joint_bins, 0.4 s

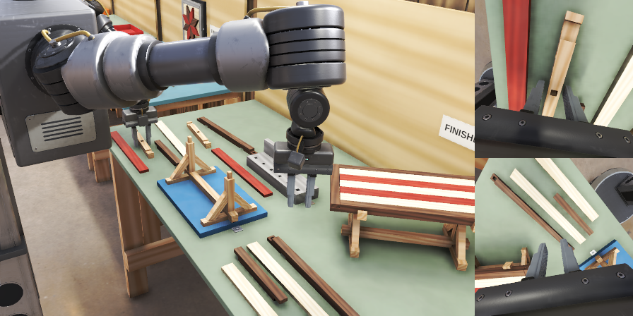R joints 114 55 -125 119 -70 5 93, 441 -388 208, 0 0 -100, -84 55 0, 24. L joints 82 61 -123 111 -53 -17 41, 378 423 15, 0 0 -100, 100 -6 0, 34. Torso joints 823. Base. Camera -66 -1016 714, 44 77 -46, 87 -49 1

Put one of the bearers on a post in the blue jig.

128 128 128 128 128 128 128 55 128 128 128 128 128 128 128 0 128 128 128 128
